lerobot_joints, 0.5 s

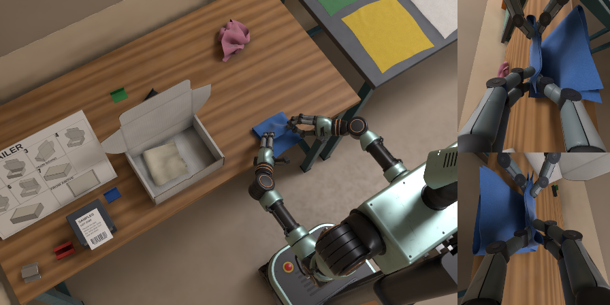R joints -7 -7 93 59 -49 -56, 528 -39 856, 64 68 -35, 48 1 88, 0, tips 0 -6 146, 12 6 147, -12 6 148. L joints -6 -5 92 59 -47 -56, 532 51 851, 66 -66 -36, -48 0 -88, 0, tips 0 6 147, 12 -6 148, -12 -5 148. Torso joints 761. Base. Camera 63 644 2476, 28 -25 -93, -54 -84 6
{"right_j1.pos": -6.6, "right_j2.pos": -6.8, "right_j3.pos": 92.7, "right_j4.pos": 59.0, "right_j5.pos": -48.5, "right_j6.pos": -56.5, "right_grip.pos": 0, "right_thumb_x.pos": 0.0, "right_thumb_y.pos": -6.1, "right_thumb_z.pos": 146.5, "right_index_x.pos": 11.5, "right_index_y.pos": 6.0, "right_index_z.pos": 146.9, "right_middle_x.pos": -11.5, "right_middle_y.pos": 5.6, "right_middle_z.pos": 147.8, "left_j1.pos": -6.4, "left_j2.pos": -5.5, "left_j3.pos": 92.1, "left_j4.pos": 59.5, "left_j5.pos": -47.0, "left_j6.pos": -56.0, "left_grip.pos": 0, "left_thumb_x.pos": 0.0, "left_thumb_y.pos": 6.2, "left_thumb_z.pos": 146.7, "left_index_x.pos": 11.5, "left_index_y.pos": -5.7, "left_index_z.pos": 147.7, "left_middle_x.pos": -11.5, "left_middle_y.pos": -5.1, "left_middle_z.pos": 148.1, "t1.pos": 761.3, "forward.pos": 0.0, "left.pos": 0.0, "turn_left.pos": 0.0}

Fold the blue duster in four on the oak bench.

{"right_j1.pos": -8.0, "right_j2.pos": -6.7, "right_j3.pos": 93.0, "right_j4.pos": 60.0, "right_j5.pos": -48.0, "right_j6.pos": -58.2, "right_grip.pos": 0, "right_thumb_x.pos": 0.0, "right_thumb_y.pos": 18.5, "right_thumb_z.pos": 132.1, "right_index_x.pos": 11.5, "right_index_y.pos": -11.4, "right_index_z.pos": 137.6, "right_middle_x.pos": -11.5, "right_middle_y.pos": -14.3, "right_middle_z.pos": 137.0, "left_j1.pos": -7.9, "left_j2.pos": -5.6, "left_j3.pos": 92.2, "left_j4.pos": 61.2, "left_j5.pos": -46.0, "left_j6.pos": -58.4, "left_grip.pos": 0, "left_thumb_x.pos": 0.0, "left_thumb_y.pos": -18.9, "left_thumb_z.pos": 132.1, "left_index_x.pos": 11.5, "left_index_y.pos": 13.1, "left_index_z.pos": 137.9, "left_middle_x.pos": -11.5, "left_middle_y.pos": 14.6, "left_middle_z.pos": 138.1, "t1.pos": 761.3, "forward.pos": 0.0, "left.pos": 0.2, "turn_left.pos": 0.0}
